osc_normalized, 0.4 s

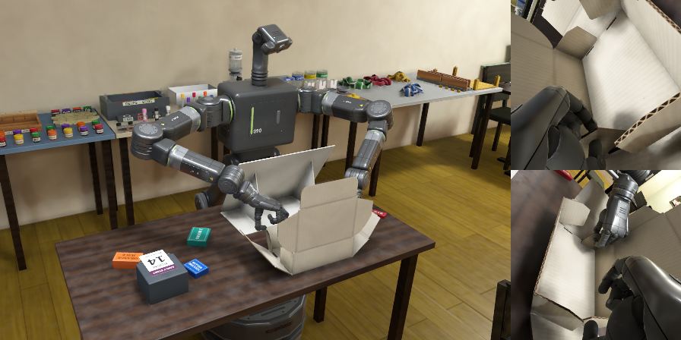R 465 -190 104, 26 8 -96, 30 94 16, 23, tips 16 20 107, 17 72 107, 6 44 75, -10 40 66, -21 39 60. L 545 36 38, 33 5 -94, -16 99 0, 0, tips 15 -35 107, 19 -49 108, 7 -45 59, -10 -43 56, -22 -41 51. Base. Camera 1576 -886 885, -80 45 -40, 48 88 3

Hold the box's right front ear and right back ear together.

[-0.012, -0.023, 0.003, 0.008, -0.010, -0.015, 0.68, 0.008, 0.023, -0.001, 0.003, -0.026, 0.001, 0.000, 0.000, 0.000, -0.002, -0.001, 0.002, -0.002, 0.000, 0.001, -0.002, -0.001, 0.001, 0.000, 0.000, 0.000, 1.00, 0.000, 0.000, 0.000, 0.000, 0.000, 0.000, 0.000, 0.000, 0.000, 0.000, 0.000, 0.000, 0.000, 0.000, 0.000, 0.000, 0.000, 0.000]
